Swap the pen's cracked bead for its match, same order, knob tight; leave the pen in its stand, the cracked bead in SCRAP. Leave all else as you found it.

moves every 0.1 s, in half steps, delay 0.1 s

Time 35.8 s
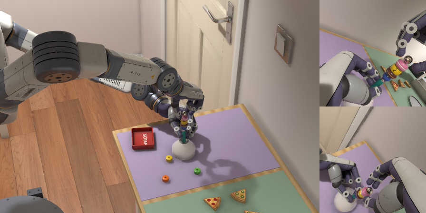C539 R517750550499600499582501557022t515528624i523565625m507565625r490541565l478539559e443660491 L517773552510521403400500490006t516465625i525444626m506443625r490457556l478458551e420768642

R500500500502548499500e501498502
R502500499500548500500e505502503
R501500502500548500500e508506506
R500500500500562500500e516512510
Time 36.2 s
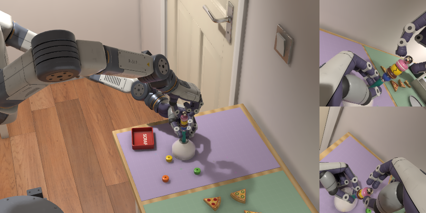C539 R517750550499600500594501533022t515528624i523565625m507565625r490540566l478539559e443660491 L517773552510521403400500490006t516465625i525444626m506443625r490457556l478458551e420768642

R500500500500584500500e527522515
R502498499499606498500e546540522
R502500501499620498500e564562531
R502500501500624500500e576586536
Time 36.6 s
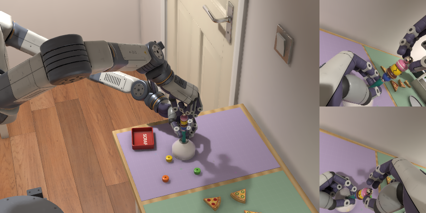C539 R517750550500600500597500477022t515528624i523565625m507565625r490540566l478539559e448664493 L517773552510521403400500490006t516465625i525444626m506443625r490457556l478458551e420768642

R501502502501624502500e582612538
R500502500501606502500e572618532 Li497511495m499507496
R498504499499564502500e544582520
hold
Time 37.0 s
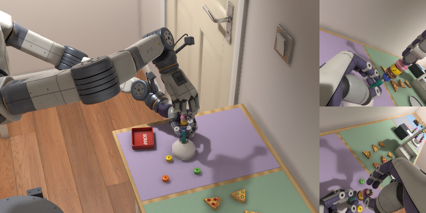C539 R517750550501600500557500418022t515528624i523565625m507565625r490540566l478539559e462682499 L517773552510521403400500490006t516465625i525444626m506443625r490457556l478458551e420768642

R498500499500504500500
hold
hold
hold
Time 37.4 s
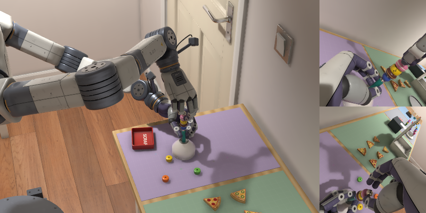C539 R517750550501600500552500415022t515528624i523565625m507565625r490540566l478539559e464687500 L517773552510521403400500490006t516465625i525444626m506443625r490457556l478458551e420768643

hold
hold
R498500499
hold
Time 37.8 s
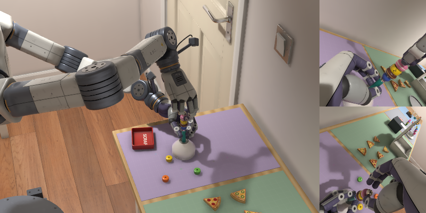C539 R517750550500600500552500415022t515528624i523565625m507565625r490540566l478539559e464687500 L517773552510521403400500490006t516465625i525444626m506443625r490457556l478458551e420768643

hold
hold
R499500502500498500500t500504500i500496500m500495500
R499500502500494500500e498492501
R499500502500488500500t500504500i500495500m500495500e495486497
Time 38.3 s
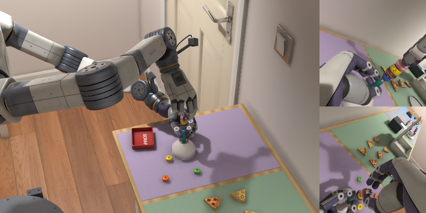C539 R517750550500600500553500415018t515530624i523563625m507563625r490540566l478539559e464687500 L517773552510521403400500490006t516465625i525444626m506443625r490457556l478458551e420768643

R500500500500478500500t500504500i500495500m500495500
R500500500500444500500i500495500m500495500
R501500498500408500500t500504500i500495500m500495500 Lt502482493m500506497
R501500498500384500500t500499500i500495500m500499500e458496402
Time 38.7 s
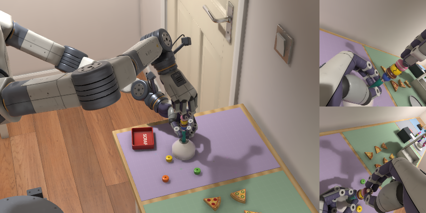C539 R517750550500600500578500438009t515533625i524557626m507557626r490540566l478539559e461685492 L517773552510521403400500490006t516465625i525444626m506443625r490457556l478458551e420768642

R499500496500376500500t500504499i500498499m499498499e450496402
R498500501500374500500t500509497i499498498m499497498r500500498l501501498e447498409
R498500501500376500500t501514496i499497498m499495498r500500497e450496425
R500500500502390499500t500512496i499496498l501501497e461494447
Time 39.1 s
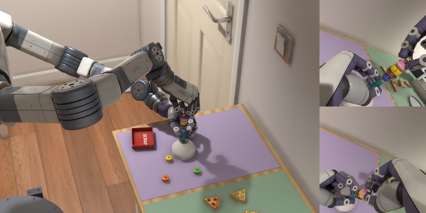C539 R516750550499600499599501513007t516535624i524557625m506556625r490540564l479539558e452684476 L517773551510521403400500490006t515465624i525444626m506443625r490457556l478458551e420768642

R502498499502402499500i499494499m500495498r500500497
R502498499502412499500t500510497i499494498r500500497l501500498
R504500499502414499500l500500498
R503500497502414499500r500500497l500500498
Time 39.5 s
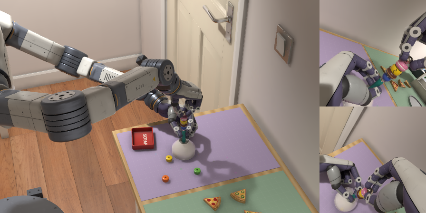C539 R516750550500600499578501563006t516535624i524557625m506556625r490540561l479540555e449685471 L517773552510521403400500490006t516465624i525444626m506443625r490457556l478458551e420768642

R502500499502412499500
R500500500500404500500r500501497l500501498
R500500500500400500500
R500502500500392500500e546508563
